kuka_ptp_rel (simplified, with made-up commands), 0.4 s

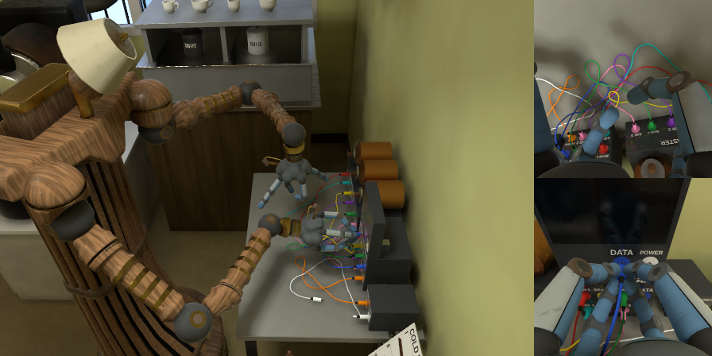R joints 17 57 -90 100 -19 -67 -146, 820 173 212, 94 27 -18, 8 -72 -69, 8, tips 0 -18 178, 14 -1 179, 0 10 178, -12 0 180. L joints 68 84 -87 121 86 -96 11, 573 333 197, 0 0 -100, -73 68 0, 23, tips 0 21 163, 146 0 158, 0 -22 163, -146 0 157. Torso joints 351. Base. Camera 915 -870 1328, -27 72 -64, 95 31 -5

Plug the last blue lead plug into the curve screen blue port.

R: PTP_REL {A1 -0.28, A2 0.06, A3 0.00, A4 -1.57, A5 -0.07, A6 1.56, A7 0.49}
R: GRIP(0.0)
R: SET_thumb({thumb_x 0.0, thumb_y -0.9, thumb_z 1.0})
R: SET_index({index_x 2.9, index_y -0.8, index_z 2.0})
R: SET_middle({middle_x 0.5, middle_y 2.1, middle_z 1.5})
R: SET_ring({ring_x -3.0, ring_y 0.0, ring_z 2.0})
L: GRIP(23.6)
